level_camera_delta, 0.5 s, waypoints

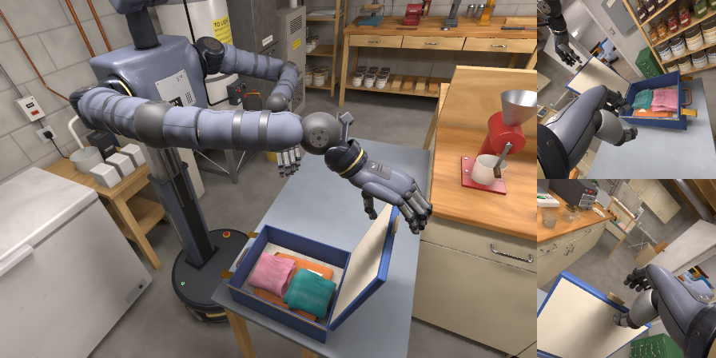R 207 416 362, 22 97 -11, 87 -25 -42, 60, tips 15 9 124, 21 84 125, 4 85 125, -13 85 122, -28 87 109. L -2 562 710, 3 96 -27, -12 28 95, 35, tips 15 -21 125, 21 -72 125, 4 -72 125, -13 -72 122, -28 -74 109. Base. Camera 854, -6 64 77, 100 9 0

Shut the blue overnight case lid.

R513533496500502499492t501503500i500496500m500496500r500497500l501496500 L500500500500500500501t500500500i500500500r500501500l500500500 B500500500
